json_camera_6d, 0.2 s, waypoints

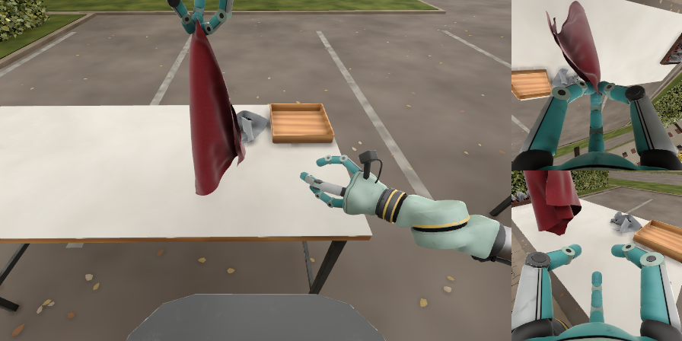R 135 13 545, -68 -31 66, 70 -3 71, 52, tips 0 -34 146, 29 17 146, -29 17 146. L -97 -240 395, -33 51 79, -77 34 -54, 0, tips 0 10 145, 7 -4 144, -4 -4 144. Base. Head 0 45. Camera 1397, 0 -71 -71
{"right": {"position": [0.135, 0.013, 0.545], "rotation": [0.200, -0.951, -0.234, 0.704, -0.027, 0.710], "gripper": 0.052, "thumb": [0.000, -0.034, 0.146], "index": [0.029, 0.017, 0.146], "middle": [-0.029, 0.017, 0.146]}, "left": {"position": [-0.097, -0.240, 0.395], "rotation": [0.543, 0.790, -0.284, -0.772, 0.337, -0.539], "gripper": 0.000, "thumb": [0.000, 0.010, 0.145], "index": [0.007, -0.004, 0.144], "middle": [-0.004, -0.004, 0.144]}, "base": [0.000, 0.000, 0.000], "head": [0.002, 0.784]}

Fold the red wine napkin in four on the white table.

{"right": {"position": [0.135, 0.013, 0.545], "rotation": [0.200, -0.951, -0.234, 0.704, -0.027, 0.710], "gripper": 0.052, "thumb": [0.000, -0.034, 0.146], "index": [0.029, 0.017, 0.146], "middle": [-0.029, 0.017, 0.146]}, "left": {"position": [-0.102, -0.237, 0.393], "rotation": [0.652, 0.711, -0.262, -0.690, 0.415, -0.592], "gripper": 0.000, "thumb": [0.000, 0.003, 0.141], "index": [-0.002, 0.001, 0.138], "middle": [0.004, 0.002, 0.138]}, "base": [0.000, 0.000, 0.000], "head": [0.003, 0.784]}
